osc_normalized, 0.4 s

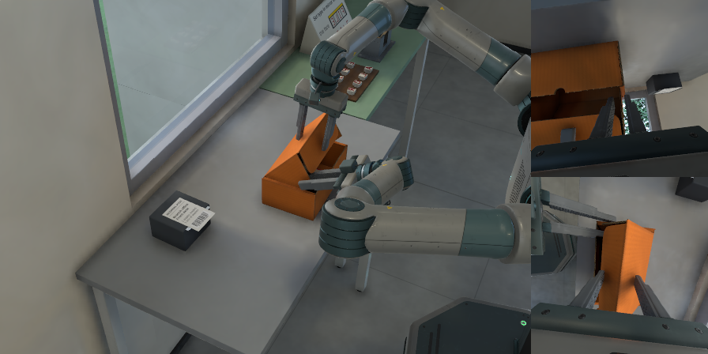R 642 -93 176, 10 -2 -99, 97 -22 10, 65. L 631 16 122, 87 -18 -46, 19 98 -2, 22. Base. Camera 401 1252 1236, 20 -72 -66, -96 -27 0

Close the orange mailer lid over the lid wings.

[0.000, 0.000, 0.000, 0.000, 0.000, 0.000, -0.01, -0.086, 0.026, 0.044, 0.000, 0.000, 0.000, 0.65, 0.000, 0.000, 0.000]
